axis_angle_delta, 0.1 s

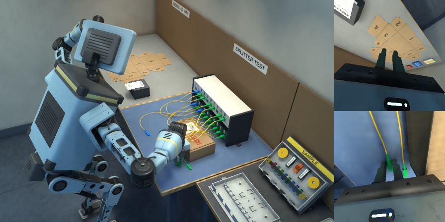R 345 -469 13, -1 -8 -100, 98 -20 0, 19. L 448 418 275, 37 11 -92, -29 96 0, 19. Base. Camera -317 -1294 1149, 46 65 -61, 81 -58 0

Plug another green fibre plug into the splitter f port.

right position: 0.0 0.0 -0.2; gripper: 0.0
left position: 0.0 0.0 0.0
base: 0.0 0.0 0.0
